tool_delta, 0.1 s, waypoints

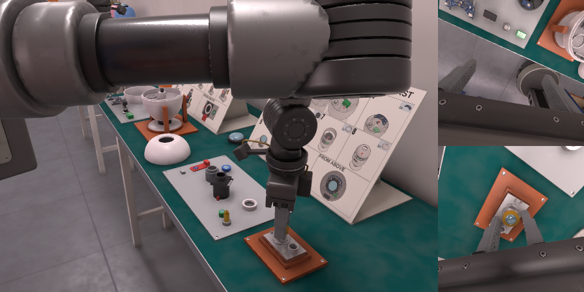R 107 436 543, 0 100 0, 30 0 95, 35. L -379 262 1229, 0 100 0, 63 0 -78, 110. Camera 1315, -1 45 90, 100 2 0

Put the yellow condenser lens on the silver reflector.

R500500500500500500515
